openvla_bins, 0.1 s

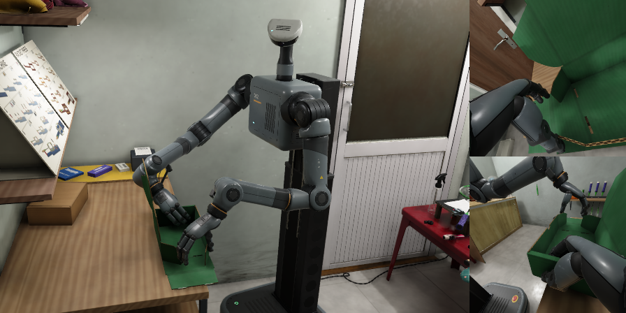R -188 228 1639, 55 68 48, 34 33 -88, 4, tips 15 38 123, 25 58 125, 6 58 123, -14 58 119. L -122 301 1364, -5 93 35, 84 -15 52, 87, tips 16 5 123, 28 -97 124, 6 -98 125, -17 -99 121. Base. Camera 807, 4 -94 -34

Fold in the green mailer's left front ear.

128 128 128 128 128 128 1 128 128 128 128 128 128 128 128 128 128 128 128 122 124 136 127 138 132 228 128 128 128 128 128 128 128 128 128 128 128 128 128 128 128
